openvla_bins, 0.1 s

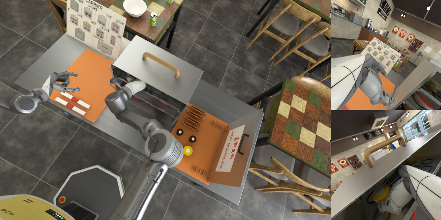R -148 -202 891, -16 -70 69, 99 -11 11, 32, tips 13 17 134, 16 82 135, 7 49 68, -11 47 60. L -445 -140 830, 76 -6 65, 31 91 -27, 40, tips 12 -12 134, 16 -90 136, 7 -47 80, -11 -43 71. Base. Camera 1077, 17 -33 -93

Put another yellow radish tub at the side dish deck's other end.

129 117 133 130 128 127 41 128 128 128 128 128 128 128 128 128 128 128 128 128 128 128 128 128 128 97 128 128 128 128 128 128 128 128 128 128 128 128 128 128 128
